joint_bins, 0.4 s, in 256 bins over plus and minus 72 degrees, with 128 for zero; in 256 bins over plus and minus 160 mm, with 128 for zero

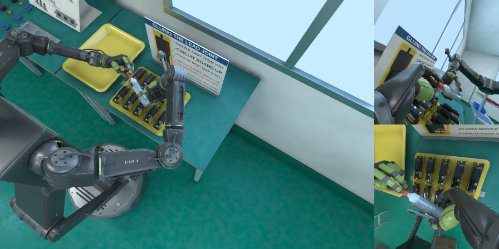R joints 61 44 -53 86 102 -99 65, 432 -162 948, -71 59 -39, 51 4 -86, 40, tips 15 19 124, 21 74 125, 4 74 126, -12 74 122, -27 70 109. L joints 72 31 -106 82 44 45 91, 475 -55 961, -35 -93 -13, -78 37 -50, 0, tips 15 -39 123, 26 -60 126, 5 -48 122, -10 -43 56, -22 -42 51. Torso joints 393. Base. Camera 145 -580 1797, 30 20 -93, 55 -84 0

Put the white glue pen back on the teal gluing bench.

128 128 128 128 128 128 128 67 128 128 128 128 128 128 128 128 128 128 128 128 128 128 128 128 128 128 128 128 128 128 0 130 128 128 128 128 128 128 128 128 128 128 128 128 128 128 128 128 128 128
